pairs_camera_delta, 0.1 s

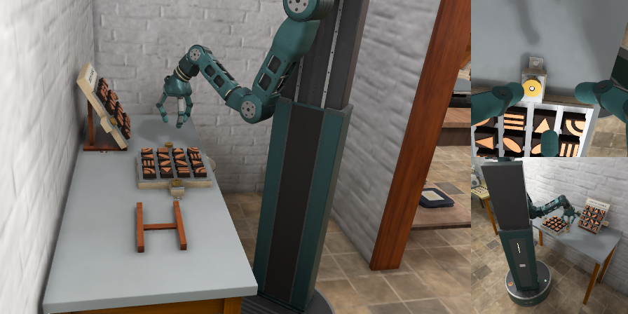R -206 -128 1504, -10 91 41, 98 16 -12, 56, tips 0 -36 152, 31 18 152, -32 18 153. Base. Camera 637, 9 -91 -41

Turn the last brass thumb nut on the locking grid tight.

position x=+8 y=-13 z=+2 rotation rx=-0.1 ry=+0.1 rz=-0.2 grip=+1 thumb thumb_x=+0 thumb_y=+0 thumb_z=+0 index index_x=+1 index_y=+1 index_z=+0 middle middle_x=+0 middle_y=+0 middle_z=+0 | base forward=+0 left=+0 turn_left=+0.0
